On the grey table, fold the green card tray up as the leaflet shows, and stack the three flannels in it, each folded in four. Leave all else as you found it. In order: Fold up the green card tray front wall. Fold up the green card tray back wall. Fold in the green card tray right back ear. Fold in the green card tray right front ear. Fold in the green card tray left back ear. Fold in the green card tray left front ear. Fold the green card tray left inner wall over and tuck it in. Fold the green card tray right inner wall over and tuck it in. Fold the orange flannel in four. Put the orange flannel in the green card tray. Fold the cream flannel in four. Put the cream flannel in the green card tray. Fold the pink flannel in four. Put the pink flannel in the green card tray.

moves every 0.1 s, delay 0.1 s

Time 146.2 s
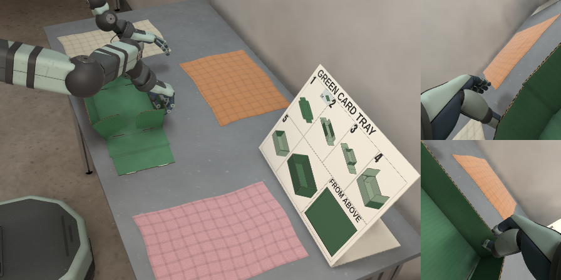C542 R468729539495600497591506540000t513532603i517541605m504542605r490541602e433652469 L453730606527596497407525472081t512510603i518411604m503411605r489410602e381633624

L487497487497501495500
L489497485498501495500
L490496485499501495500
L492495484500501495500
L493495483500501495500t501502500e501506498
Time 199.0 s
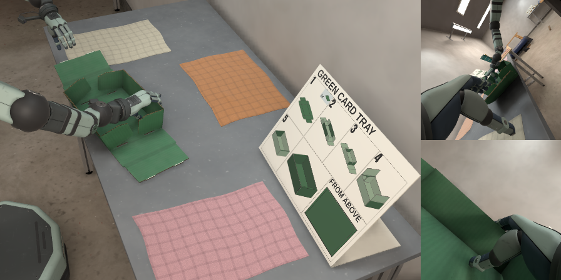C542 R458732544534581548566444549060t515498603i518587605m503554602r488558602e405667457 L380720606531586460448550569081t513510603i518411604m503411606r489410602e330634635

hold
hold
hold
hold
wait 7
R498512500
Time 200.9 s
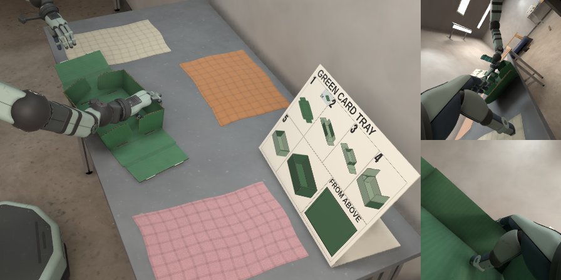C542 R458732544534581548566444549057t515500604i518588605m504553601r493568601e405667458 L380720606531586460447550569081t513510603i518411604m503411606r489410602e330634635

Rr497494501
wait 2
Rr500498500
Rr500498500
Rr500497499 L502502500501500501500
Rr499497499 L503505500502501501500
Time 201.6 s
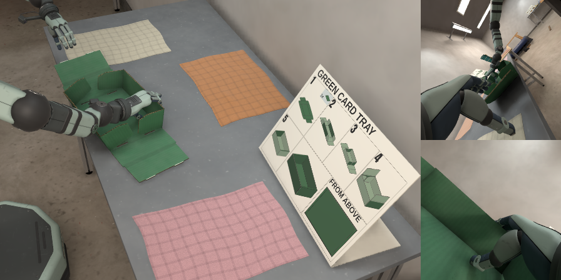C542 R458732544534581548566444549057t515500604i518588605m504553601r490562602e405667458 L380720606531586460447550569081t513510603i518411604m503411606r489410602e330634635

L504508500502501502500
L505511499503501502500
L507514498504501503500
L508516495504501503500
L510515490504501503500
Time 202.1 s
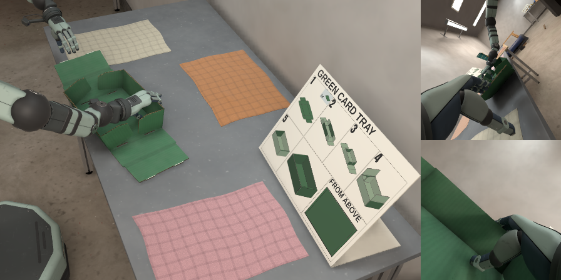C542 R458732544534581547566444549058t515500604i518588605m504553601r489560601e405667458 L382726606526590464447544572081t513510603i518411604m503411606r489410602e335637633

L510509486
L510496485500500500500
L511486486498500499500
L511482486498500498500
L512483484m500499499
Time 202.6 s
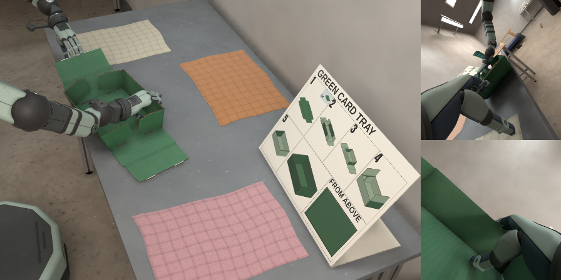C542 R458732544534581548566444549058t515500604i518588605m504553601r489560601e405667458 L388726599525590465447543573081t513510603i518411604m503411606r489410602e340634630

L512485483499500499500
L513487482m501499499
L513488482499500500500
L514489481
L514491480
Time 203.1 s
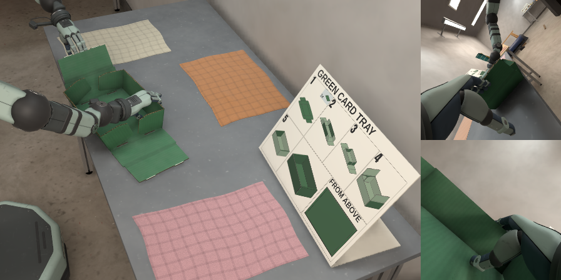C542 R458732544534581548566444549058t515500604i518588605m504553601r489560601e405667458 L394718590526589464447545572081t513510603i518411604m504411605r489410602e344628627

L515492480m500498500
L515493480501500501500
L515495480502500501500
L514497481
L512499484501500501500
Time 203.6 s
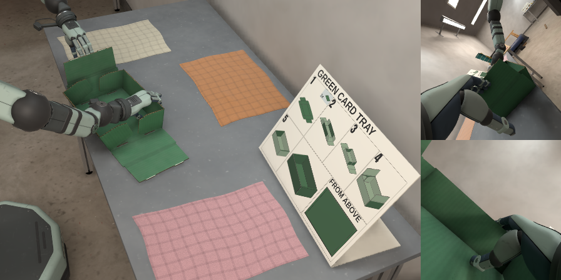C542 R458732544534581548566444549058t515500604i518588605m504553601r489560601e405667458 L402715580526590465447543573081t513510603i518411604m504410605r489410602e350624622

L509500487e506500495
L507500491
L505500494
L503500496501500500500
L502500498m499499500
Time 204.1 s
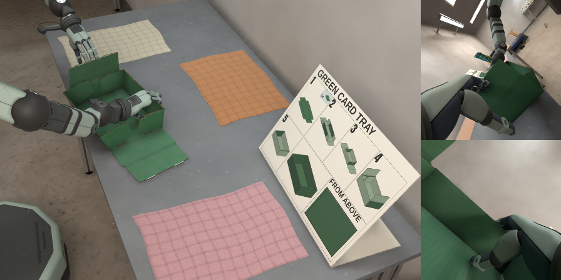C542 R458732544534581548566444549058t515500604i518588605m504553601r489560601e405667458 L405714575525591466447542573081t513510603i518411604m504411605r489410602e352624620

hold
hold
hold
Lm500498500
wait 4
Lm500497500
hold
Lm500497499
hold
hold
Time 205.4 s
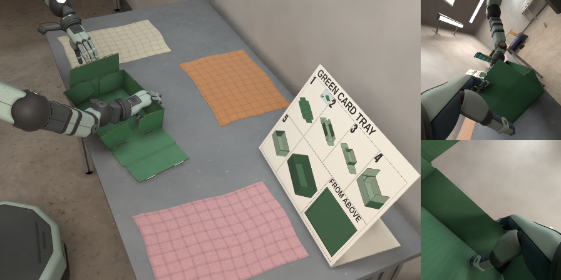C542 R458732544534581548566444549058t515500604i518588605m504553601r489560601e405667458 L405714574525591466447542574081t513510603i518411604m503410605r489410602e352624620

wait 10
L502500498t500494501i500505501m500501500r500503500
L503501496i500506501m500505500r500505500
L504501494m500505500r500505500
L505502493t500495501i500502500m500501500r500504500
L507503491t499500500m500502500r500502500
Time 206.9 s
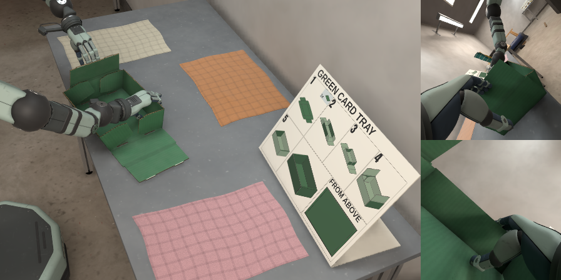C542 R458732544534581548566444549058t515500604i518588605m504553601r489560601e405667458 L407714572525591466447542573075t513504604i518418605m503416605r490416602e354624619

L507505491t500501500i500499500
L507506491
L506507492
L506507492
L505507493
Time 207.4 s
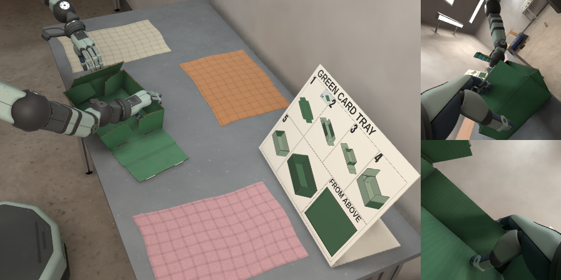C542 R458732544534581548566444549058t515500604i518588605m504553601r489560601e405667458 L410717568525591466447542573075t513505604i517417605m503417605r490416602e357627616

L505506495
L503505496
L502503498
Lm500499500
hold
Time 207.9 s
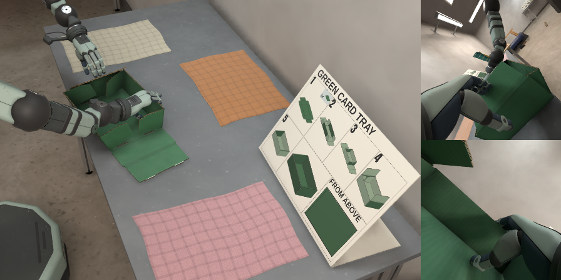C542 R458732544534581548566444549057t515500604i518588605m504553601r489560601e405667458 L411719567525591466447542573075t513505604i517417606m503418605r490416602e358628615

Li501499499m500498501
Lt500497500i501500500m500502501r500502500
L502503498t500494500i500504500m500506500r500506500
L503505497t500491500i500508500m500509500r500509500
L503506496500500501500t500495500i499511500m500505500r500506500
L503506496t500495500i500505500m500505500r500505500
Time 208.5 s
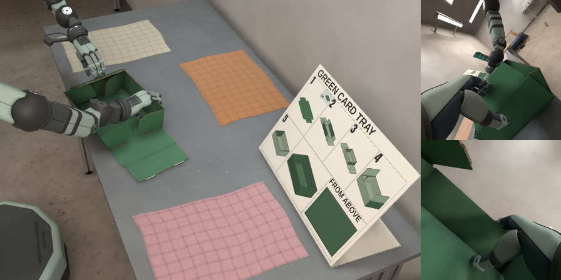C542 R458732544534581548566444549057t515500604i518588605m504553601r489560601e405667458 L412719566525591466447542573063t513498604i518422605m504423605r490424602e359629615

L503507496t500495500i500505500m500505500r500504500
L503508496t500494500m500502500
L503508496t500487499i500507500m500505500
L503508497t501479498i500512500m500507500
L502509498t500503500i500501500m500502501
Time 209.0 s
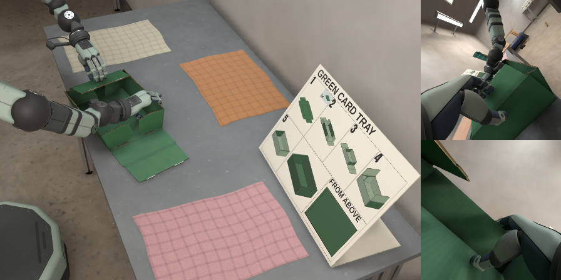C542 R458732544534581548566444549057t515501604i518588605m504553601r489560601e405667458 L413722563525590465447543573041t513483604i518430605m504429605r490428602e360632613

L501509499
L500509500t499513501i500497500
L500509500t500506500
L500510500t500501500i500499500
L500509500
